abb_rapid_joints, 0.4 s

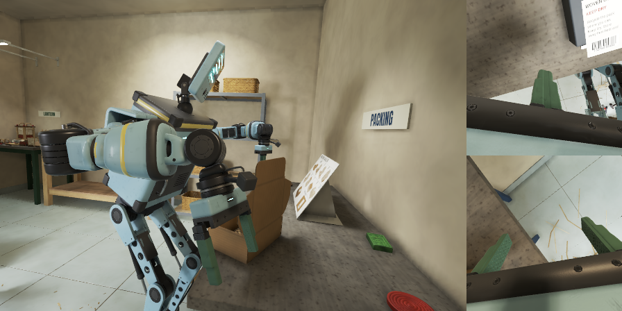R joints 105 70 -75 87 -105 75 -150, 581 -508 156, 37 -7 -93, -21 -98 0, 110. L joints 132 77 -99 124 97 -94 27, 394 367 184, 0 0 -100, -34 -94 0, 0. Torso joints 411. Base. Camera 710 -861 391, -37 92 -12, 92 38 5
T_ROB_R: MoveAbsJ [105.1,69.7,-74.6,87.4,-104.6,75.5,-150.0], vmax, fine, tool0;
T_ROB_R: g_MoveTo 110.0;
T_ROB_L: MoveAbsJ [132.5,77.0,-99.0,123.9,96.8,-93.5,26.9], vmax, fine, tool0;
T_ROB_L: g_MoveTo 0.0;
Set_torso [411.4];
Set_base [0.0,0.0,0.0];

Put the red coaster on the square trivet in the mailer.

T_ROB_R: MoveAbsJ [105.1,69.5,-74.6,87.2,-104.6,75.5,-150.0], vmax, fine, tool0;
T_ROB_L: MoveAbsJ [132.4,76.9,-99.0,123.7,96.8,-93.5,26.8], vmax, fine, tool0;
Set_base [46.3,-33.4,5.2];
